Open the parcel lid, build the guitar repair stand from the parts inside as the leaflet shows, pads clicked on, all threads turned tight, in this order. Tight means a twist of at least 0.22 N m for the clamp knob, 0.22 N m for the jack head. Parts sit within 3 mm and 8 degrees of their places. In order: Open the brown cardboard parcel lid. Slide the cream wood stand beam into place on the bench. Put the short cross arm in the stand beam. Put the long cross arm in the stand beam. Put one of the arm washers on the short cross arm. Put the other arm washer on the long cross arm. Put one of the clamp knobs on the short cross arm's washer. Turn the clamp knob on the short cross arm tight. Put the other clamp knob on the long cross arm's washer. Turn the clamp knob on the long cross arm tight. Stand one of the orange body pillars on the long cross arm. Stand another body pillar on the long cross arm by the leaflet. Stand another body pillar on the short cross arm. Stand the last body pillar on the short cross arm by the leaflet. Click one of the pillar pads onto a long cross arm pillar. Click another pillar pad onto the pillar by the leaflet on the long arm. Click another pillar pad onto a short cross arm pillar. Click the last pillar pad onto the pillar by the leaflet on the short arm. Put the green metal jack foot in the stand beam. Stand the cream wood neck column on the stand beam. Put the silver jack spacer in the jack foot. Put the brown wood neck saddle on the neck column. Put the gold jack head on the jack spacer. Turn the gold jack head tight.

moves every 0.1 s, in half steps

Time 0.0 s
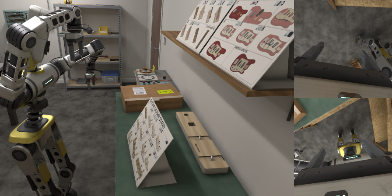C525 R412571519500600500493500400110e381536457 L391668654500600500493500400110e420573601

L500500500500500500460
L500484500500500500460
L500460500500500500460
L501432498500500500466
L501410498
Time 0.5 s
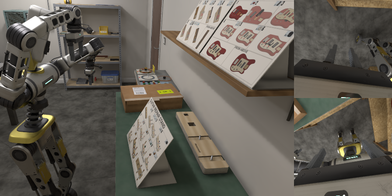C525 R412571519500600500493500400110e381536457 L391658654500600500493500400036e419570597

L501398498
L499396498
L499396498
L501396498e481464472
L501396498e478464477
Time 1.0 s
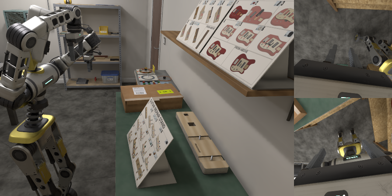C525 R412571519500600500493500400110e381536457 L391629653500600500493500400036e416560587

L499398498
L500414500
L500434500
L500460500
hold
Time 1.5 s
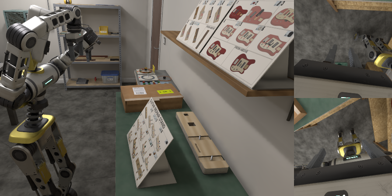C525 R411571519500600500493500400110e381536457 L391611653500600500493500400036e412555584

hold
hold
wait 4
B501500500
B510500500
B524500500
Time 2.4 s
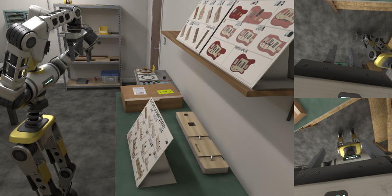C525 R412571519500600500493500400110e382536457 L391611653500600500493500400036e414555584

L506502500 B539500500
B550500499
B556500499
B556500499
B551500500
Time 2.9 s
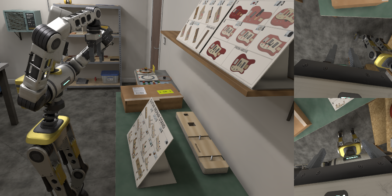C525 R439571517500600500493500400110e408536455 L419611651500600500493500400036e440555582

B540500500
B526500500
B510500499
B501500496
B498500490
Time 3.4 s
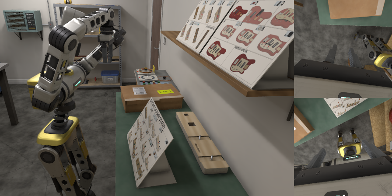C525 R451571516500600500492500400110e420536454 L432611650500600500493500400036e453555580

B499500482
B500500474
L502500499 B500500467
B500500460
B501500453
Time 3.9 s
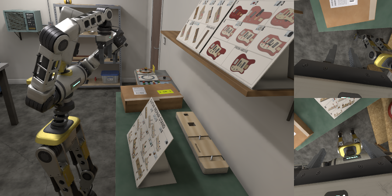C525 R450571508500600500482500402110e413536450 L445611644500600500482500402036e459555573

R500500498 L502500500 B501500447
L504500499 B500500442
B500500436
B500500431
B500500428
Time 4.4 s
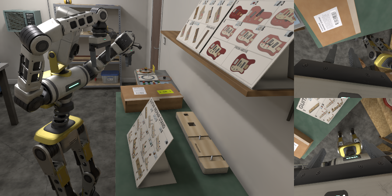C525 R447571493500600500460500408110e398536444 L473611625500600500460500408036e470555553

B500500424
B500500421
B500500419
B500500418
B500500416
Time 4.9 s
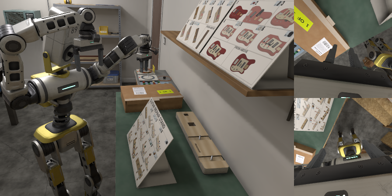C525 R438571474500600500435500424110e376536443 L502611593500600500435500424036e477555525

B500500416
B500500417
B500500419
L500500500 B500500420
B500500423
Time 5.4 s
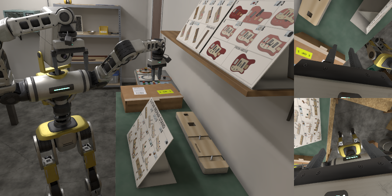C525 R422571459500600500415500448110e353536448 L520611552500600500415500448036e476555495

B500500426
B500500431
B500500435
B500500440
B500500445
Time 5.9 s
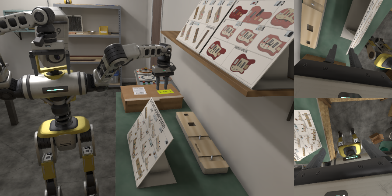C525 R406571450500600500404500472110e337536457 L525611515500600500404500472036e467555472

B500500452
L501500503 B500500458
B500500465
B500500472
B500500480
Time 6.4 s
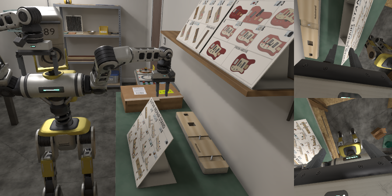C525 R396571447500600500401500486110e329536465 L523611494500600500401500486036e460555459

B500500487
R502500501 L501500503
hold
hold
hold
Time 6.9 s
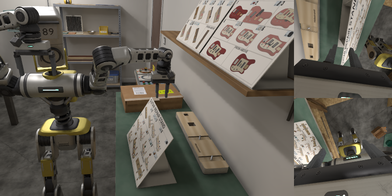C525 R395571447500600500401500489110e328536466 L523611491500600500401500489036e459555458

hold
E500495
E500477
E500449
E500416
E537423
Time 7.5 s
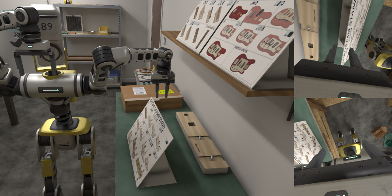C525 R395571447500600500401500489110e328536466 L523611491500600500401500489036e459555458

E586450
E629479
E631510
E588556
E544587
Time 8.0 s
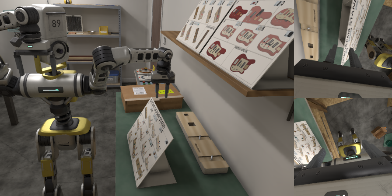C525 R395571447500600500401500489110e328536466 L523611491500600500401500489036e459555458

E515593
E505573
hold
hold
hold
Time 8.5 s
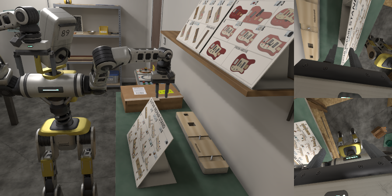C525 R395571447500600500401500489110e328536466 L523611491500600500401500489036e459555458

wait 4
L500498500
L500496500
hold
hold
hold
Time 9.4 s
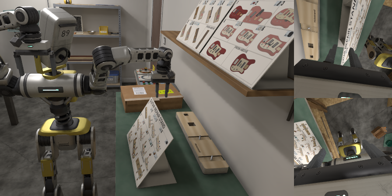C525 R395571447500600500401500489110e328536466 L523611491500600500401500489036e459555458

B498500500
B491500500
B482500501
B472500501
B463500501
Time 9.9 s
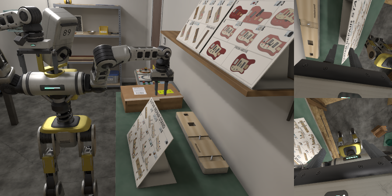C525 R394571456500600500401500489110e327536473 L522611500500600500401500488036e458555465

B455500501
B449500501
B443500501
B438500502
B434500502
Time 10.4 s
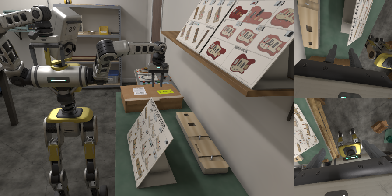C525 R391571486500600500401500488110e324536501 L518611531500600500401500488036e455555494

B432500502
B431500501
B432500502
B434500502
B437500502
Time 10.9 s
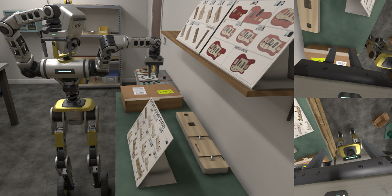C525 R386571523500600500401500487110e320536538 L514611569500600500401500487036e451555531

B441500501
B446500501
B453500501
B461500501
B469500501
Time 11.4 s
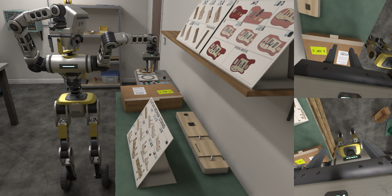C525 R383571549500600500401500487110e317536565 L510611596500600500401500487036e447555559

B478500501
B488500500
hold
L500500496
hold
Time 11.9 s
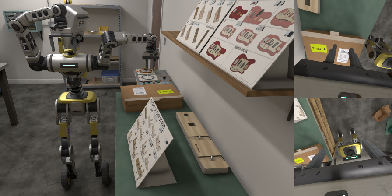C525 R383571553500600500401500487110e316536571 L510611600500600500401500487036e447554565

hold
hold
hold
hold
L502508499505506504500
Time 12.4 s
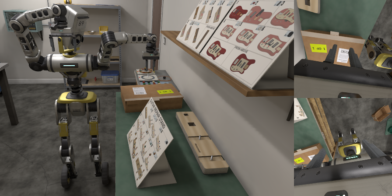C525 R383571553500600500401500487110e316536571 L510611600500600500401500487036e446555565

L503518501508514507500
L505528502513522511500
L507534501517526514500
L507536501518528513500
L507534501517528514500
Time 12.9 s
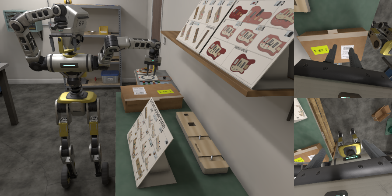C525 R383571553500600500401500487110e316536571 L511619600490598515401489509036e451559563

L505534502518528516500
L507534501517530514500
L507534501518530513500
L508534502518528513500
L508534502517528514500
